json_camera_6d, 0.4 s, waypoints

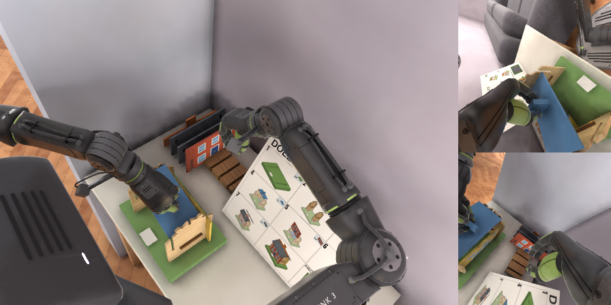R 13 -17 879, -4 56 82, -64 -65 41, 17, tips 15 31 124, 23 63 125, 6 63 125, -10 40 66, -21 39 60. L -154 111 885, 20 12 97, -61 -76 22, 7, tips 15 -36 125, 24 -58 126, 6 -59 125, -10 -43 56, -22 -42 51. Base. Camera 1744, 7 -58 -81
{"right": {"position": [0.013, -0.017, 0.879], "rotation": [-0.765, 0.514, -0.388, -0.643, -0.646, 0.412], "gripper": 0.017, "thumb": [0.015, 0.031, 0.124], "index": [0.023, 0.063, 0.125], "middle": [0.006, 0.063, 0.125], "ring": [-0.010, 0.040, 0.066], "little": [-0.021, 0.039, 0.060]}, "left": {"position": [-0.154, 0.111, 0.885], "rotation": [-0.770, 0.633, 0.081, -0.607, -0.765, 0.215], "gripper": 0.007, "thumb": [0.015, -0.036, 0.125], "index": [0.024, -0.058, 0.126], "middle": [0.006, -0.059, 0.125], "ring": [-0.010, -0.043, 0.056], "little": [-0.022, -0.042, 0.051]}, "base": [0.000, 0.000, 0.000]}

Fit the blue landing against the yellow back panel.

{"right": {"position": [0.012, -0.016, 0.879], "rotation": [-0.765, 0.514, -0.388, -0.643, -0.646, 0.412], "gripper": 0.017, "thumb": [0.015, 0.031, 0.124], "index": [0.023, 0.063, 0.125], "middle": [0.006, 0.063, 0.125], "ring": [-0.010, 0.041, 0.065], "little": [-0.021, 0.039, 0.060]}, "left": {"position": [-0.162, 0.128, 0.916], "rotation": [-0.716, 0.696, 0.052, -0.635, -0.680, 0.367], "gripper": 0.000, "thumb": [0.017, -0.049, 0.121], "index": [0.022, -0.048, 0.122], "middle": [0.006, -0.055, 0.124], "ring": [-0.011, -0.043, 0.056], "little": [-0.021, -0.042, 0.051]}, "base": [0.000, 0.000, 0.000]}
